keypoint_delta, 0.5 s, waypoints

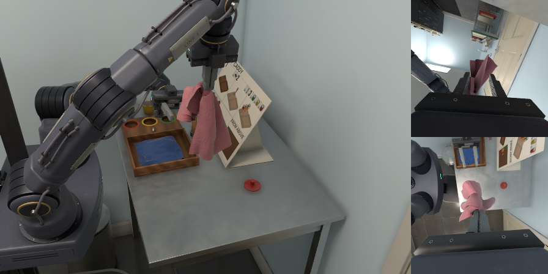R 16 430 866, -7 98 19, 95 0 31, 2. L -68 620 1030, 39 7 -92, 91 16 39, 45. Base. Camera 900, 1 56 83, 100 -2 0

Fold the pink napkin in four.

R500500500496500498504500501 L486473412498430503514409519 B500500500
